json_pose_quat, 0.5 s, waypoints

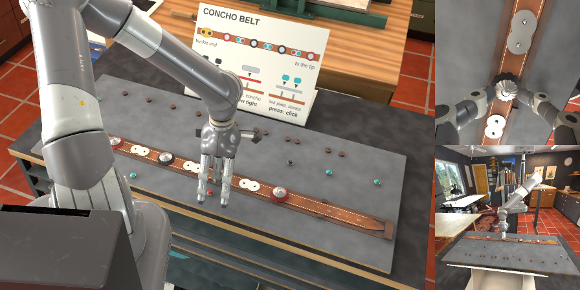R 423 -188 50, 0 0 -100, -99 11 0, 29, tips 0 -28 175, 30 108 170, 0 24 177, -30 107 170. Base. Camera -344 -231 958, 69 5 -73, 7 -100 1
{"arm": {"position": [0.423, -0.188, 0.050], "rotation": [0.000, -0.666, 0.746, 0.002], "gripper": 0.029, "thumb": [0.000, -0.028, 0.175], "index": [0.030, 0.108, 0.170], "middle": [0.000, 0.024, 0.177], "ring": [-0.030, 0.107, 0.170]}, "base": [0.000, 0.000, 0.000]}

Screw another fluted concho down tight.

{"arm": {"position": [0.425, -0.190, 0.050], "rotation": [-0.001, -0.964, 0.265, 0.001], "gripper": 0.033, "thumb": [0.000, -0.029, 0.176], "index": [0.030, 0.124, 0.158], "middle": [0.000, 0.027, 0.178], "ring": [-0.030, 0.124, 0.157]}}
